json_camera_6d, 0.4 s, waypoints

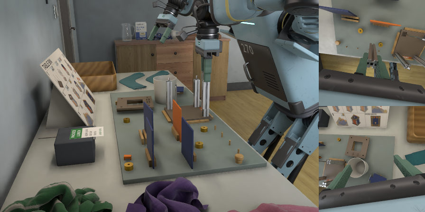R -13 -314 1416, -48 88 2, -47 -27 84, 110. L 147 -92 956, 2 95 32, -11 -32 94, 21. Base. Camera 449, -2 -95 -32
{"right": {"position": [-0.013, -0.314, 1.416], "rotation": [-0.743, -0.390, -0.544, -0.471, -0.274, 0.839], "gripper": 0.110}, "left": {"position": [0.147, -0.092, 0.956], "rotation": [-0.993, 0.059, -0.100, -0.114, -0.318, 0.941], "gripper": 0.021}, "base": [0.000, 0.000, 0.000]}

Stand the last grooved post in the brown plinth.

{"right": {"position": [-0.013, -0.314, 1.416], "rotation": [-0.742, -0.390, -0.546, -0.472, -0.275, 0.838], "gripper": 0.110}, "left": {"position": [0.073, -0.191, 1.054], "rotation": [-0.984, 0.075, -0.161, -0.177, -0.314, 0.933], "gripper": 0.011}, "base": [0.000, 0.000, 0.000]}
